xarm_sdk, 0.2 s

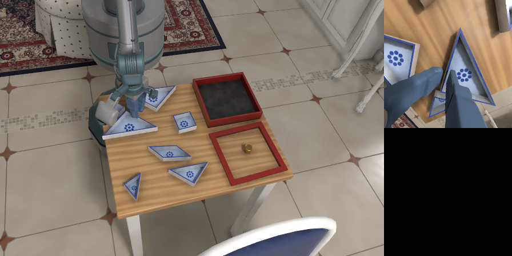R 492 25 46, 1 1 -100, 79 -61 0, 13. Base. Camera 1236 44 1007, -56 15 -81, 13 99 9
arm.set_servo_cartesian([492.2, 25.1, 46.2, 179.9, -0.5, 52.3])
arm.set_gripper_position(118)
base.move(0.0, 0.0, 0.0)

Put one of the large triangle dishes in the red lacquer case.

arm.set_servo_cartesian([493.1, 25.3, 39.3, 180.0, 0.0, 52.7])
